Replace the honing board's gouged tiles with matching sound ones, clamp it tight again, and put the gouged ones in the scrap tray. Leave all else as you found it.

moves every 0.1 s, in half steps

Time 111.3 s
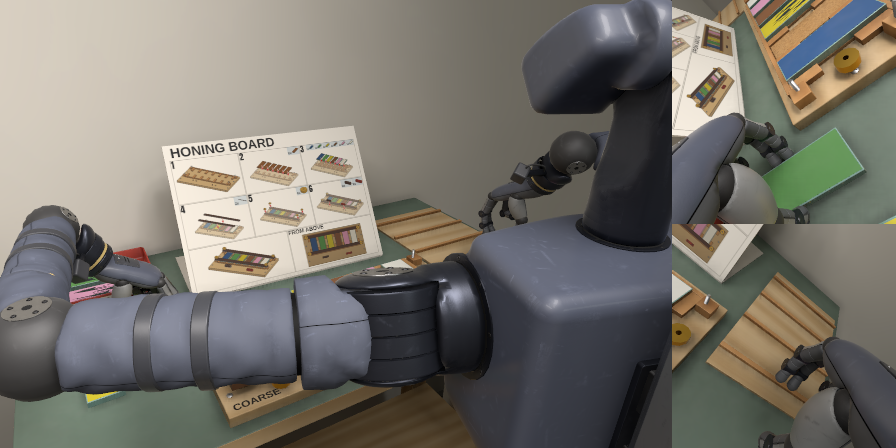C525 R580606468500600500450500586050t514514624i523579625m506579625r490540566l479539560e672554431 L416626420500600500415500448046t515484625i524423625m506423625r490460566l479461560e427575340

L500492500t501479496i499510499m500510498l501500497
L500474500i499511498m500511497r500500497l501499497
L507452499r500500497l501500497
L518430500t502480496l500500498
L544426500500502500500t502479496r500500497l500500498
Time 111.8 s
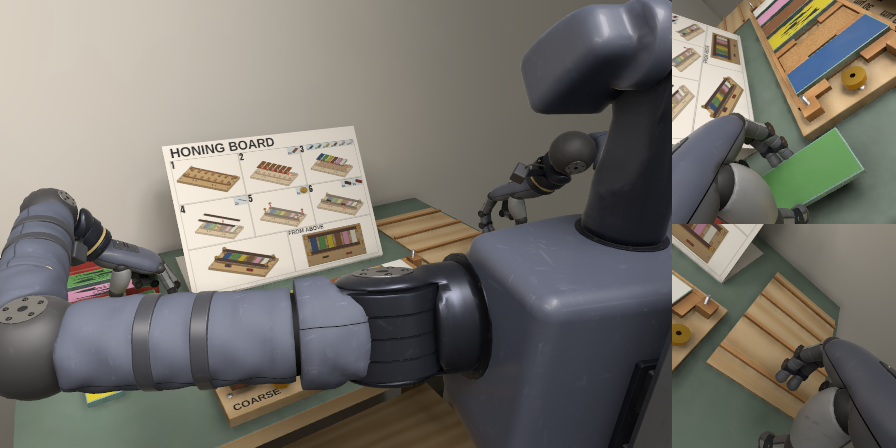C525 R580606468500600500450500586050t514514624i523579625m506579625r490540566l479539560e672554431 L418617420500600500415500448045t515483624i523424625m506424625r490460561l479461555e427574340

L580438498
L608462498m500510498r500499497l500499498
L619484499
L624496498502502499500
L624498498r499499498l500499499
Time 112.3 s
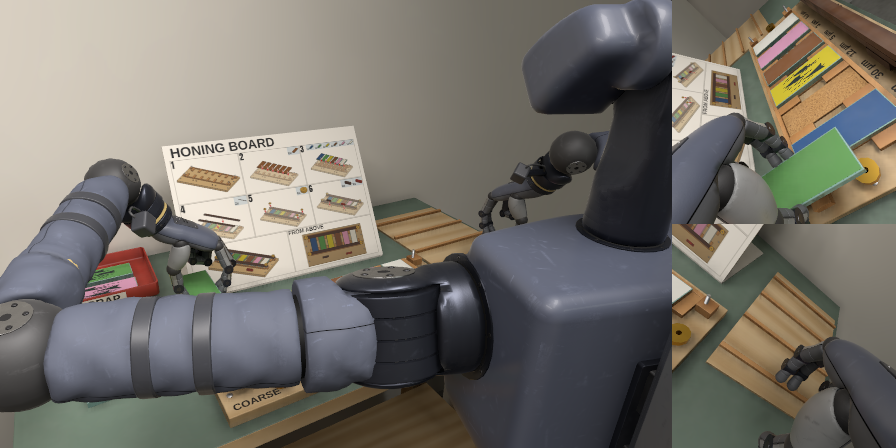C525 R580606468500600500450500586050t514514624i523579625m506579625r490540566l479539560e672554431 L442608420499600500414499448045t515483624i523424625m507424625r491459558l479460553e428571333

L622500499
L622500499499500498500
L602510500
L570528499r500498499l500499499
L538536499500502497500
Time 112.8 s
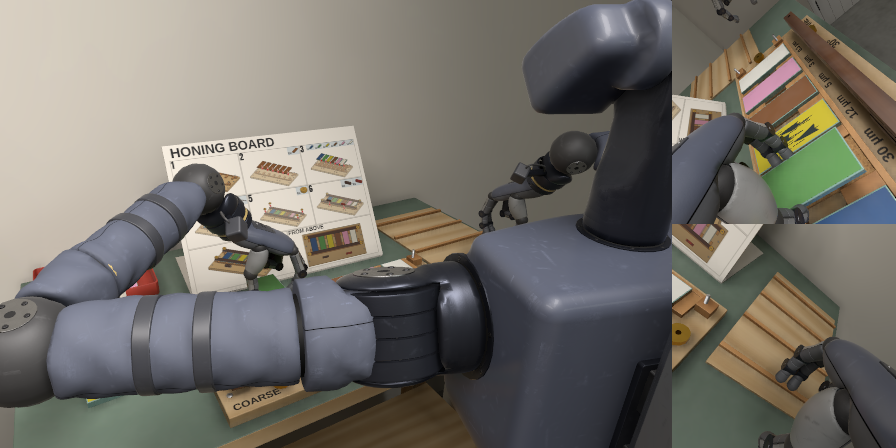C525 R580606468500600500450500586050t514514624i523579625m506579625r490540566l479539560e672554431 L473611419499600500414499449045t515483624i523424625m507424625r490458556l478459551e428572335

L516534500
L503524500
hold
hold
hold
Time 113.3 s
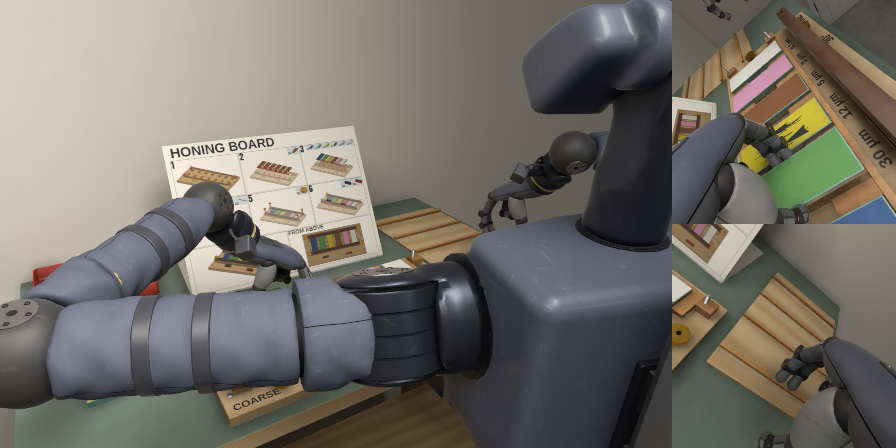C525 R580606468500600500450500586050t514514624i523579625m506579625r490540566l479539560e672554431 L475616419500600500413500450045t515483624i523424625m507424625r490457556l478458551e428572335

L499508498503498500500
L499518498504498502500
L500520500
L500516500
hold
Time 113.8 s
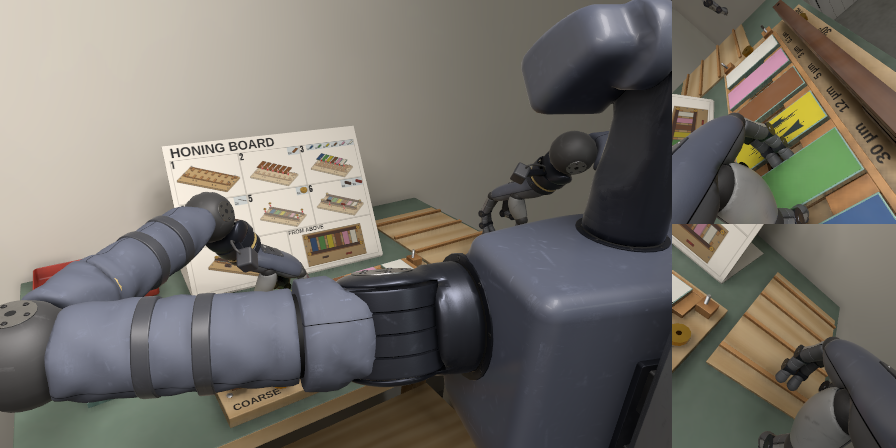C525 R580606468500600500450500586050t514514624i523579625m506579625r490540566l479539560e672554431 L475620419500600501414501449045t515483624i523424625m507423625r490457556l478458551e428572334

L500502500
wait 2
L500502500t501489499i500505500m500505499
Lt501500500i500500501m500501500
Lt500501500i500498500m500498500
Lt500502500i500498500m500497500
hold
Lm500498500
L500492500
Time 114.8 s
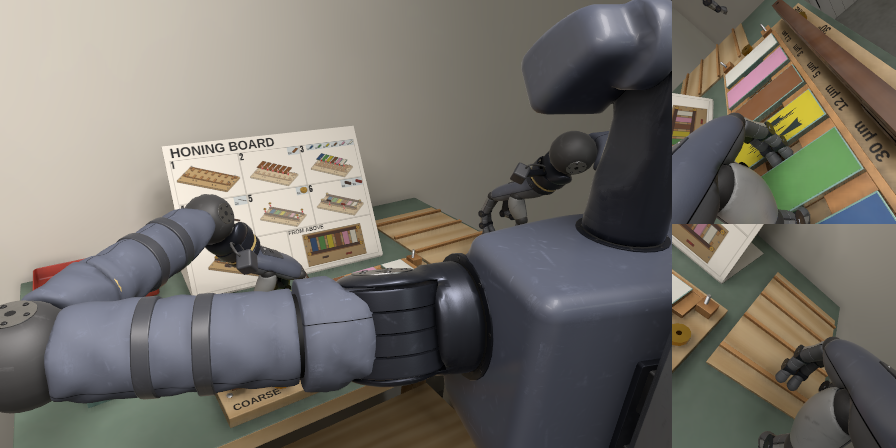C525 R580606468500600500450500586050t514514624i523579625m506579625r490540566l479539560e672554431 L475620419500600502414501449049t515486624i524421626m507422625r490457556l478458551e428572334

L501478502
L505462503
L515448508r500502504l500502503
L535448520r500501504l500501503
L561466535497502500500r500502507l500501503
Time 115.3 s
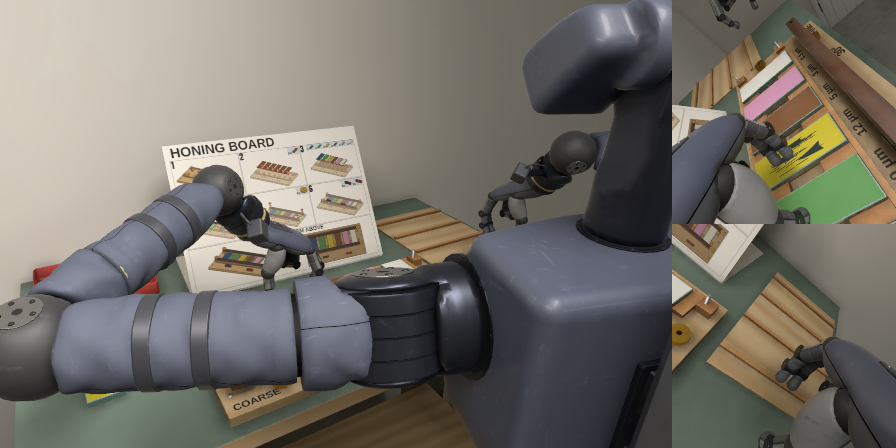C525 R580606468500600500450500586050t514514624i523579625m506579625r490540566l479539560e672554431 L479610421500600502414501449050t515486624i524421626m507421625r490458559l478459553e427574339

L566492538r500500504l501502504e494520580
L549516530r500500504
L526528515r500500502l501501503
L511530504r500500502
L502520499l500500502
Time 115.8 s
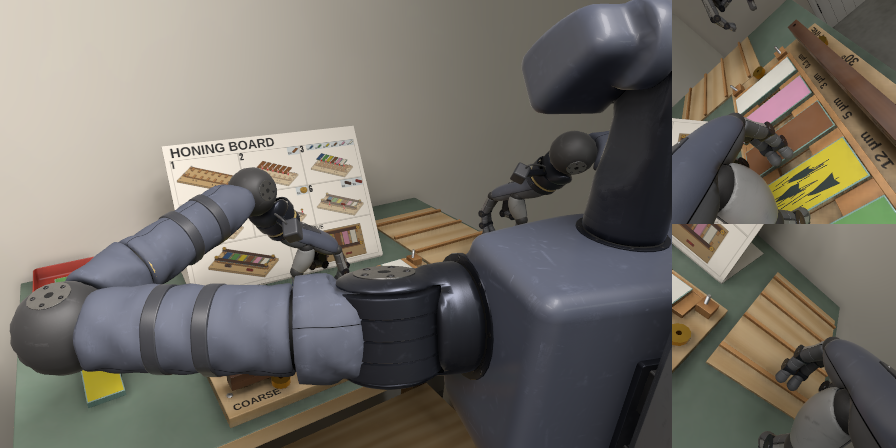C525 R580606468500600500450500586050t514514624i523579625m506579625r490540566l479539560e672554431 L490614428500600500413500450050t515486624i524421626m507421625r490459564l479461557e427578351

Lr500500501
L500502500r500501501l500500502
hold
Lr500501501
L500508500
L500520500
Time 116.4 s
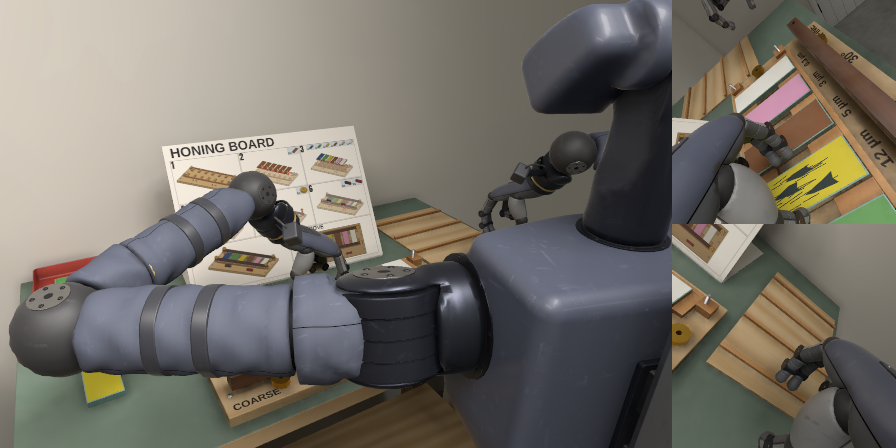C525 R580606468500600500450500586050t514514624i523579625m506579625r490540566l479539560e672554431 L490615428500600500413500450050t515486624i524421626m507421625r490460566l478461560e427578351

L502528499
L503526500
L500518500
hold
L500504500m499499501
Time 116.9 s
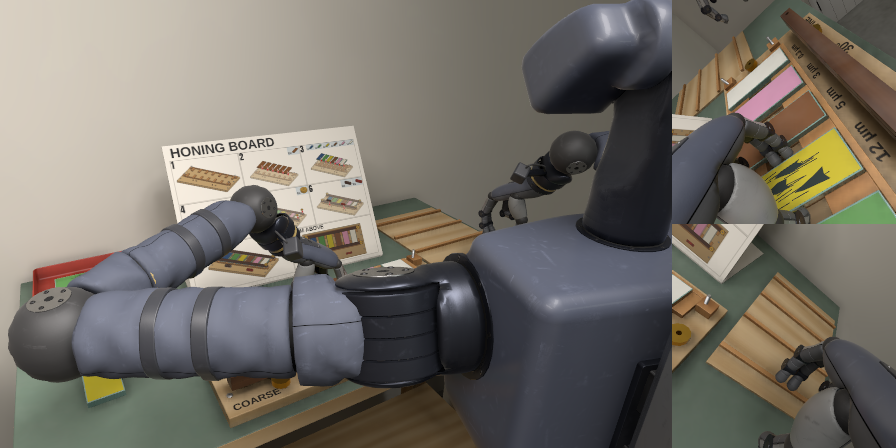C525 R580606468500600500450500586050t514514624i523579625m506579625r490540566l479539560e672553431 L490620428500600501413501450050t515486624i524421626m507422625r490460566l478461560e427579350

hold
Lm499498501
Lt500495500i500505500m500499500
hold
Lt500499500i500506500
Lt500493499i499503499m500503500r500500499l501500499
Lt501485498i499507499m500507499r500500497l501500497
Lt502478496i499509498m500509498
L500494500i499510498r500500497
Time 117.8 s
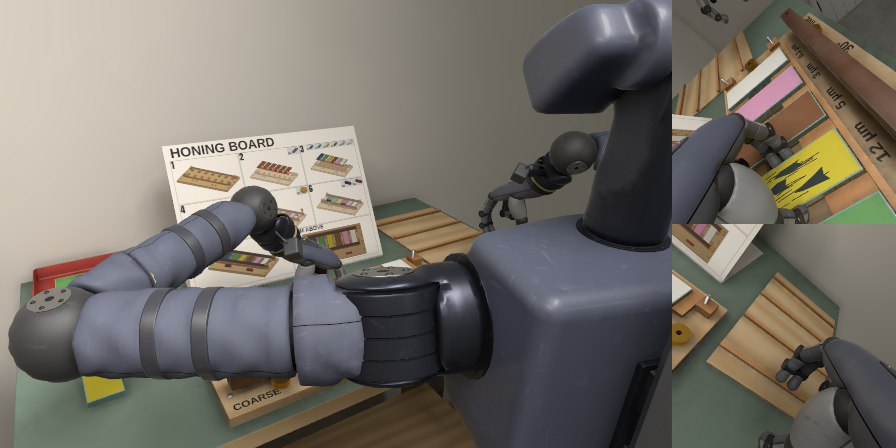C525 R580606468500600500450500586050t514514624i523579625m506579625r490540566l479539560e672554431 L490620428500600501413500450045t515484624i524424625m507424625r490460563l479461557e427579350

L500476500t501479496i499511498m499510498r500500497l501500497
L488454495500496500500
L469438485500488500500r500500497
L442444468500478500500r500500497l500500498
L412470454500468500500
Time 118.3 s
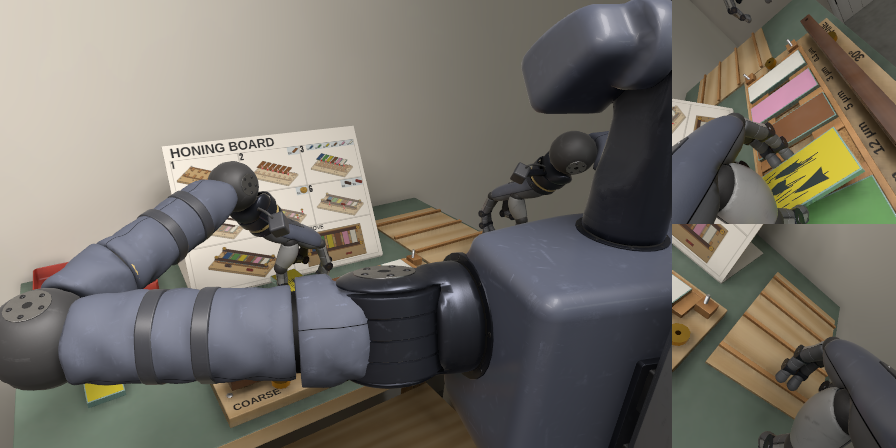C525 R580606468500600500450500586050t514514624i523579625m506579625r490540566l479539560e672554431 L480609423500600501420501440045t515484624i524424625m506424625r490460559l479461554e427574343

L391490445499462498500
L384498440499460498500t502479496r500499498l500499498e533458378
L386500442500460500500e541464390
L387500443500460500500e542474407
L387500443498460501500r499499499l500499499
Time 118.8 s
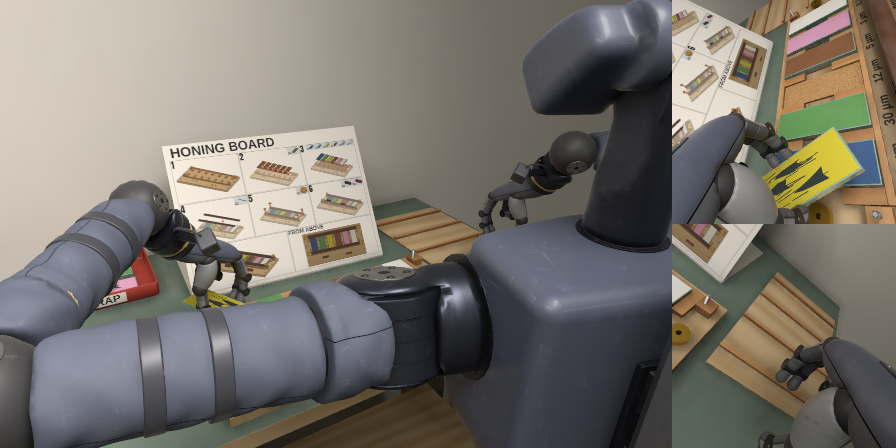C525 R580606468500600500450500586050t514514624i523579625m506579625r490540566l479539560e672554431 L449608408501600501448501415045t515484624i524424625m506424625r490459557l479460552e436564312

L387498443498460501500
L384500452498458501500
L379500468500454500500t501479496r500498499l500499500
L382498500500452500500
L389498539498450501500
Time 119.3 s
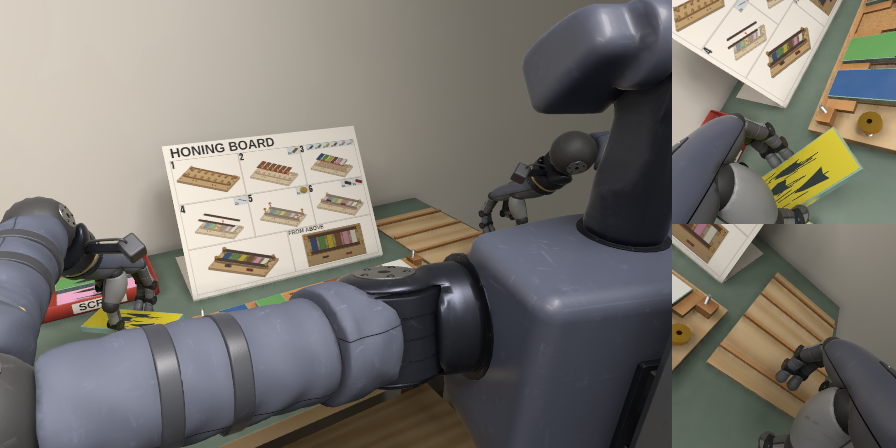C525 R580606468500600500450500586050t514514624i523579625m506579625r490540566l479539560e672554431 L420608400501600501483501401045t515484624i524424625m506424625r490458556l478458551e442560302

L401500572498452501500
L416500596500456503500
L427500609500458503500
L431498610500460503500
L431498610501460502500
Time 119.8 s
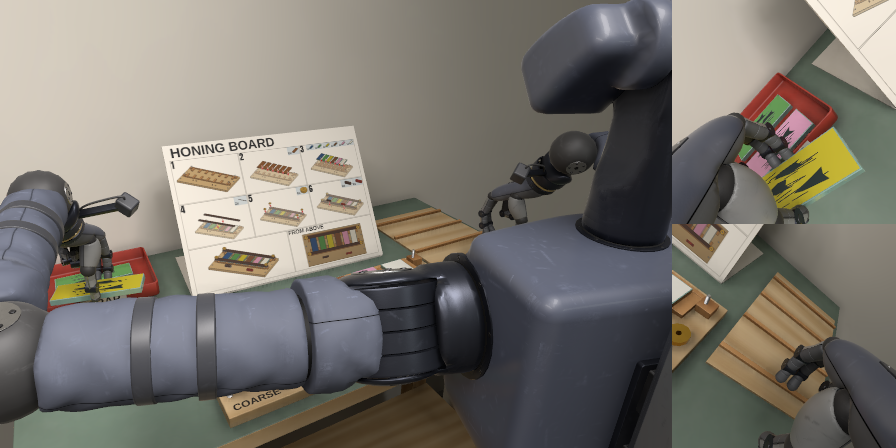C525 R580606468500600500450500586050t514514624i523579625m506579625r490540566l479539560e672554431 L395609426501600500528500404045t515484624i524424625m506424625r490457556l478458551e430567326

L434498611501460502500
L445506596500464503500
L461520572501474504500
L476528543503484503500
L493528519
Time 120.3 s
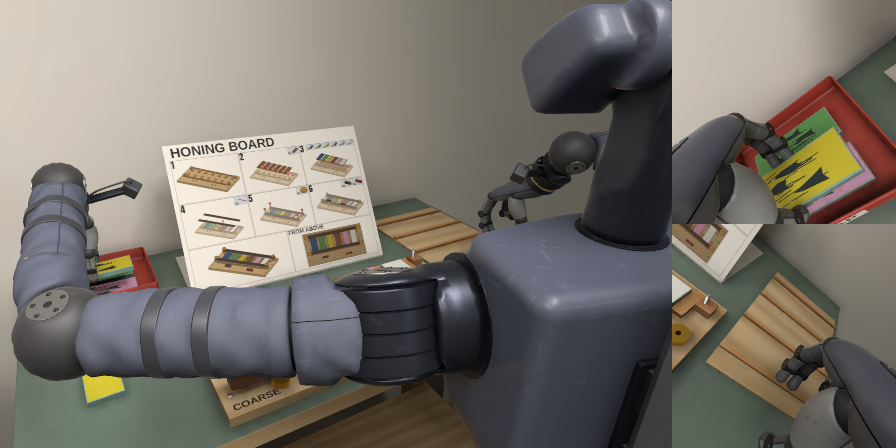C525 R580606468500600500450500586050t514514624i523579625m506579625r490540566l479539560e672554431 L383614445501600500550500414045t515484624i524424625m506424625r490457556l478458551e427579351

L502522506
hold
L501500502
hold
hold
L503508500498500504500
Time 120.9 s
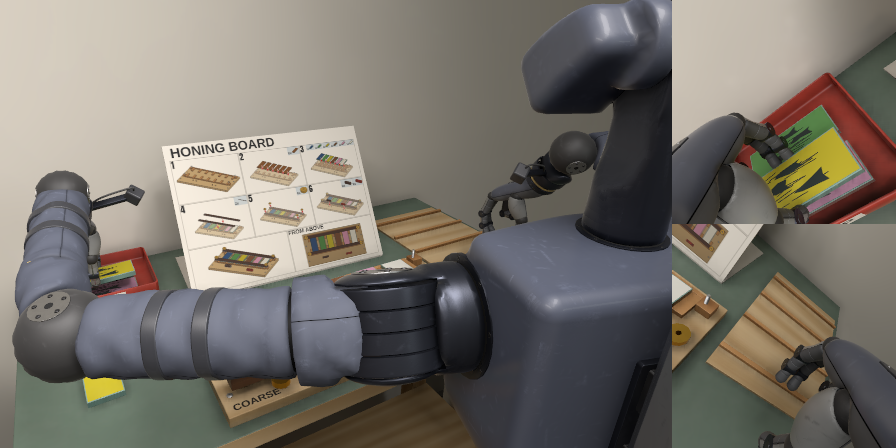C525 R580606468500600500450500586050t514514624i523579625m506579625r490540566l479539560e672554431 L383616445500600501550501413045t515484624i524424625m506424625r490457556l478458551e427580351

L504518502498502507500
L503522500
L502522499
L499520498
L500516500
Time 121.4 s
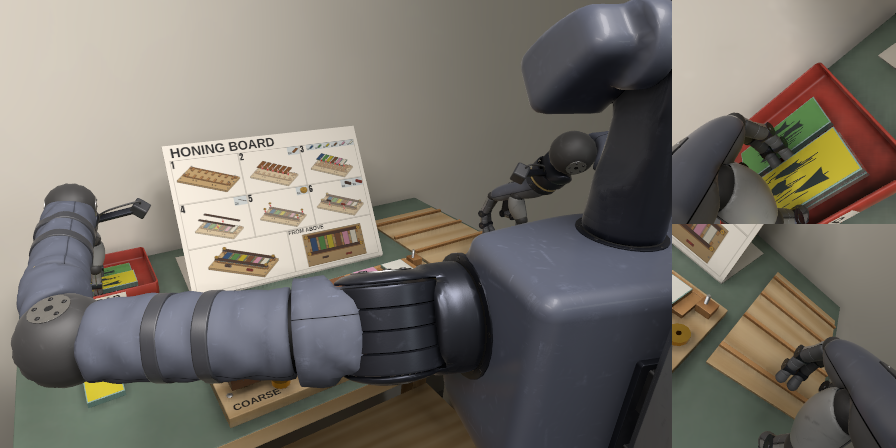C525 R580606468500600500450500586050t514514624i523579625m506579625r490540566l479539560e672554431 L383622445497600500549501413045t515484624i524424625m506424625r490457556l478458551e427581350

L500508500
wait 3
L500502500t501489499i500505500m500505499
Lt499500500i500500501m500501500
Lt500502500i500498500m500498500
Lt500502500i500498500m500498500
Lm500498500
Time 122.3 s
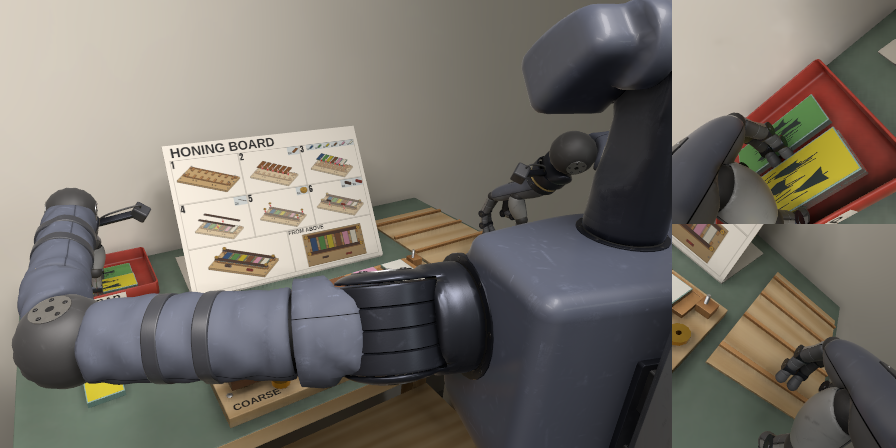C525 R580606468500600500450500586050t514514624i523579625m506579625r490540566l479539560e672554431 L383623445497600500549501413049t515486624i524422626m506422625r490457556l478458551e427581350

hold
L502492499t500501500
L502476499
L502454496500504500500
L505436488500510500500r500501502l500501501
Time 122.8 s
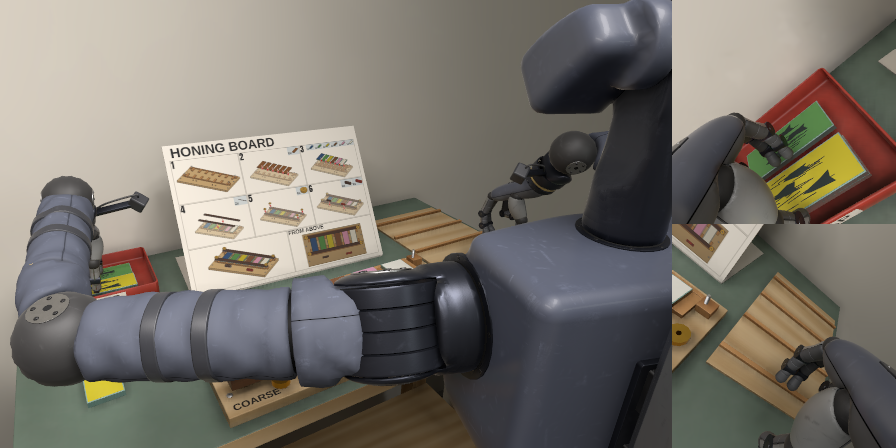C525 R580606468500600500450500586050t514514624i523579625m506579625r490540566l479539560e672554431 L384616444497600500547501412050t515487624i524421626m506421625r490457556l478458551e427580350

L515438469500524500500t500499500r500501504l501502503
L526458447500546500500l501502506
L533480430499560498500r500501506l500500504
L533492425500564497500l500501503
L535498424500564497500r500500503l500500502
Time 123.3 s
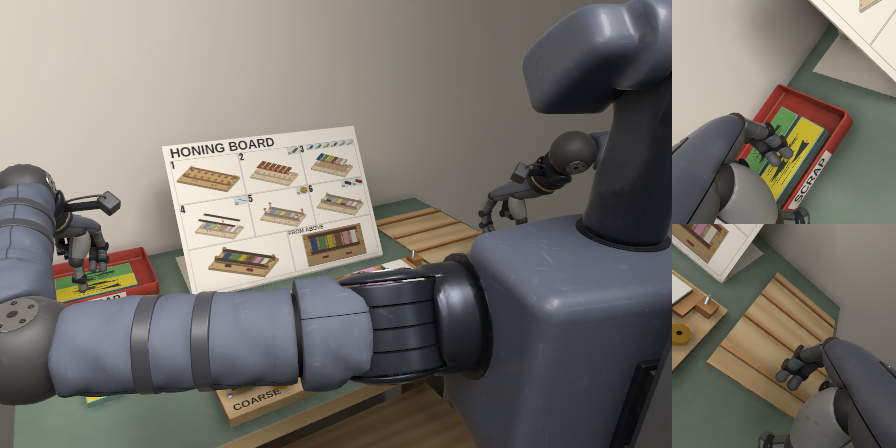C525 R580606468500600500450500586050t514514624i523579625m506579625r490540566l479539560e672554431 L391608428497600501503501400050t515486624i524421626m506421625r490459563l478460557e427573337

L536500425497564497500r500500502
L536500425497566497500r500500502l500500502e506486464
L535502426499566496500
L535500426500564497500
L535502424497564497500r500501501l501500501
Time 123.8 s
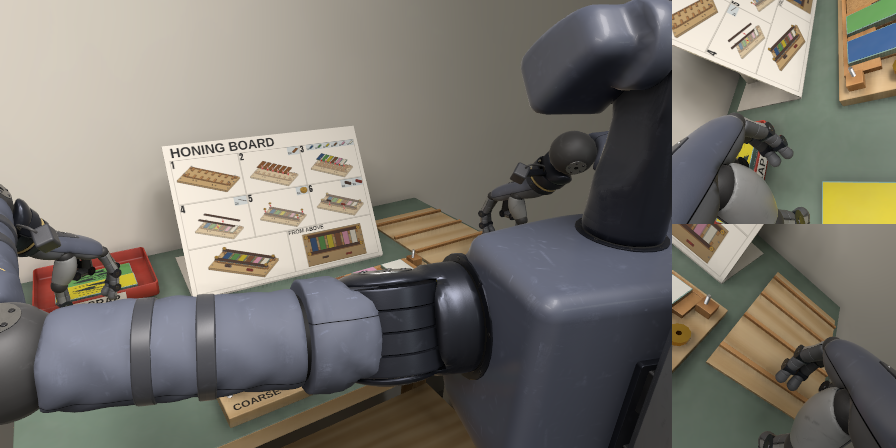C525 R580606468500600500450500586050t514514624i523579625m506579625r490540566l479539560e672554431 L401608408498600501446500416050t515486624i524421626m506421625r490459565l478461559e430567326

L535504426497564497500
L535510429497562497500
L528526443497550497500
L517544465499530498500
L507550484499514498500
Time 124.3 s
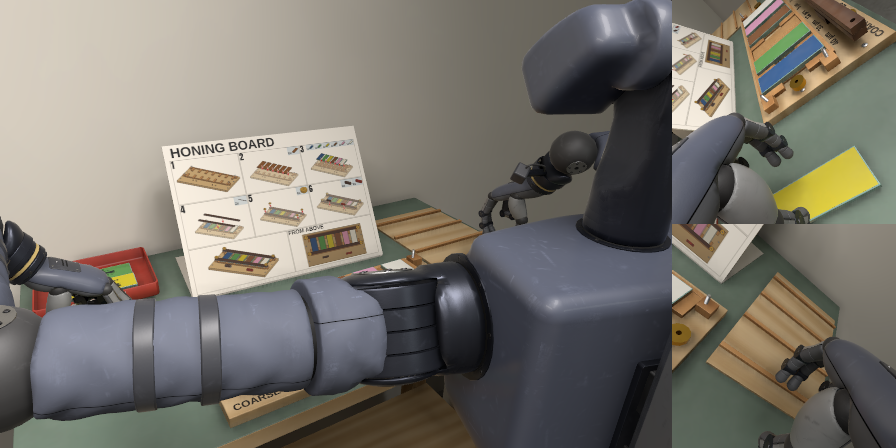C525 R580606468500600500450500586050t514514624i523579625m506579625r490540566l479539560e672554431 L407613394500600501417500445050t515486624i524421626m506421625r490460566l479461560e431565322

L503540495
L500526500
hold
hold
hold
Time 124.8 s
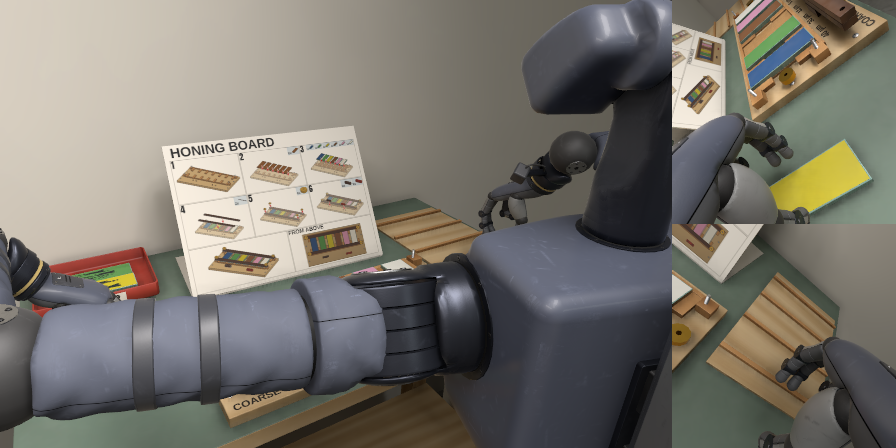C525 R580606468500600500450500586050t514514624i523579625m506579625r490540566l479539560e672554431 L407619394500600500415501447050t515486624i524421626m506421625r490460566l479461560e431565322

L499514498t500501500i500498500m500498500
L496528498500502500500
L497532500
L500528500
L500518500
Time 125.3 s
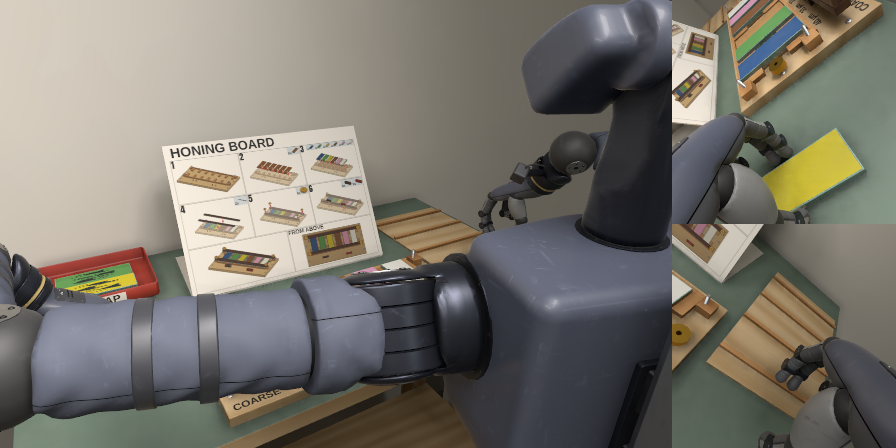C525 R580606468500600500450500586050t514514624i523579625m506579625r490540566l479539560e672554431 L407626393500600500415500447052t515487624i524419626m506419625r490460566l479461560e431566323

hold
L500500500
Lt500501500
Lt500496500i500504500m500504500
Lt500495500i500505500m500505500
Li500506500m500505500
Lt501500500i500501500m501500500
Lt501492499i499504499m500503499r500500499l500500499
Lt501484497i499508498m500507498r500500497l500500497
